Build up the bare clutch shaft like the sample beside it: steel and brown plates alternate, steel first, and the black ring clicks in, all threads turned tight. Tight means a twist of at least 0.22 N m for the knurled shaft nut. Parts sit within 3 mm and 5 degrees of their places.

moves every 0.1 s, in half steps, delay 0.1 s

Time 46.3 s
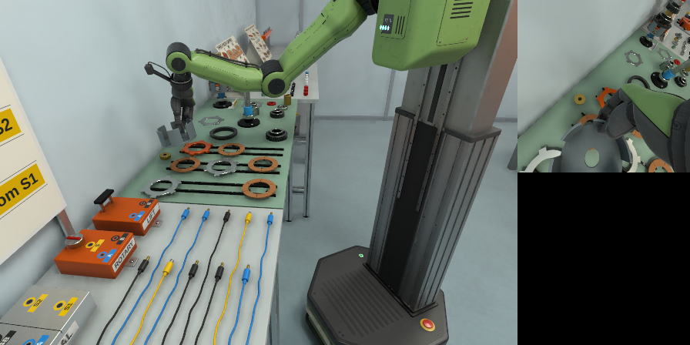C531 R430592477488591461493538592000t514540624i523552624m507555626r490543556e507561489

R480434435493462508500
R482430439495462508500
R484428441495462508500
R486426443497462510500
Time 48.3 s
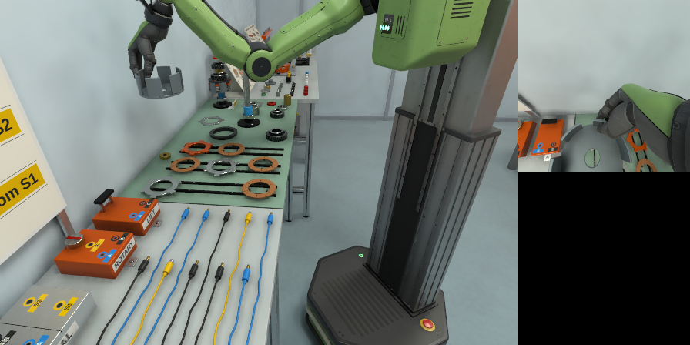C531 R423547449503592461420525554000t514540624i524552624m506555625r490543556e496544473

B500500497
R502494496498500496500 B500500495
B500500494
R502494496498500498500 B500500493
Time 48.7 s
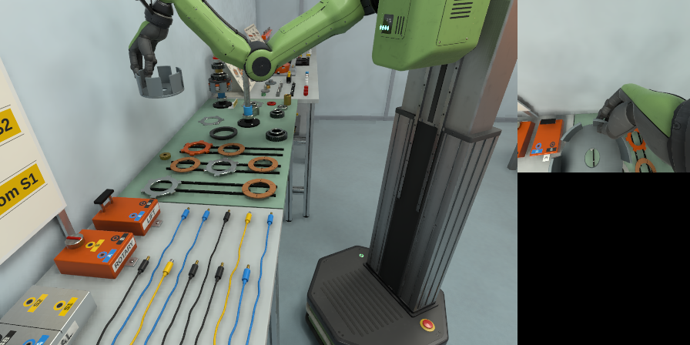C531 R423547450503592461420526555000t514540624i524552624m506555625r490543556e496544473

B500500492
B500500491
B500500490
B500500489
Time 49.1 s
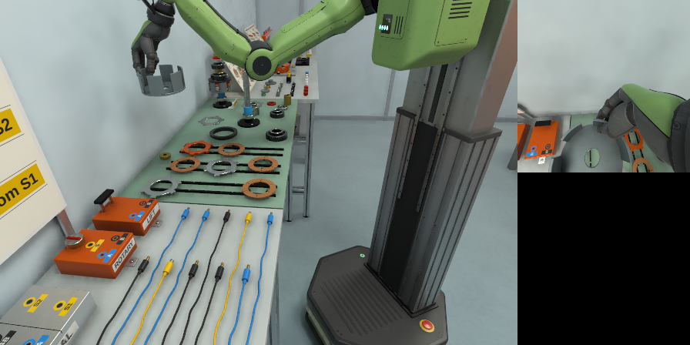C531 R424547454502592461422525557000t514540624i524552624m506555625r490543556e497544476

B500500488
Rt509529486i498493497m499481489 B500500487
B500500486
B500500484
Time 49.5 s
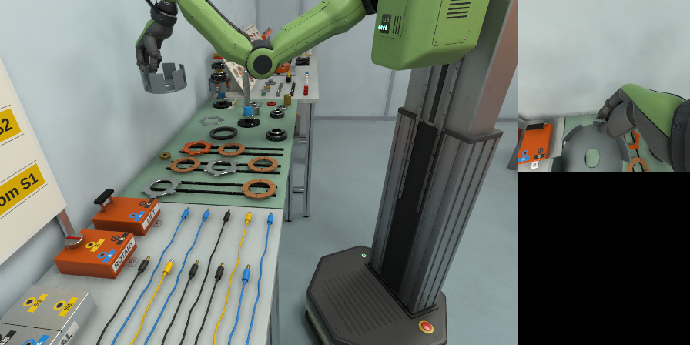C531 R424547461501592461424525559000t515540624i524552624m506555625r490543556e498544479

B500500483
B500500483
B500500482
B500500481
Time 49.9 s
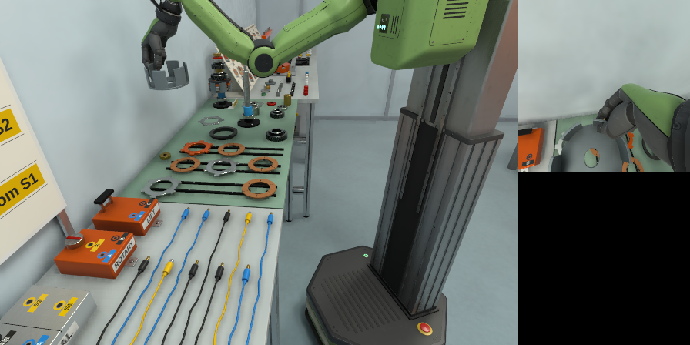C531 R424547468499592461426525563000t515540624i524552624m506554625r490543556e499544484

B500500480
B500500480
B500500479
B500500478
